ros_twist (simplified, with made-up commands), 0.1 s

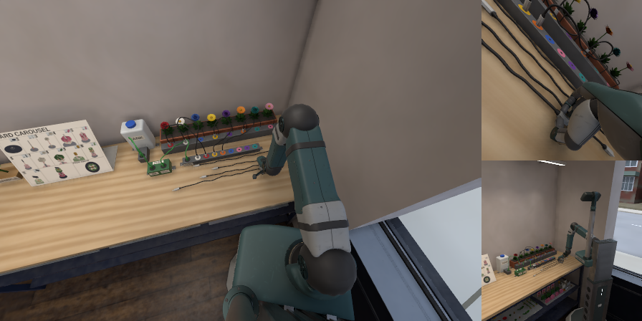R 539 154 -2, 4 -8 -100, 92 39 0, 3, tips 18 34 106, 18 61 108, 6 44 74. Base. Head 10 57. Camera 9 185 893, 53 9 -84, 17 -99 0

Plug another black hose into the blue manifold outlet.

twist: {linear: {x: 0.000, y: 0.000, z: 0.000}, angular: {x: 0.00, y: 0.00, z: 0.00}}
gripper: {position: 0.004}
thumb: {thumb_x: 0.000, thumb_y: -0.023, thumb_z: 0.001}
index: {index_x: -0.002, index_y: 0.025, index_z: 0.002}
middle: {middle_x: 0.000, middle_y: 0.000, middle_z: 0.000}
cmd_vel: {linear: {x: 0.000, y: 0.000}, angular: {z: 0.00}}
head: {pan: 0.00, tilt: 0.00}
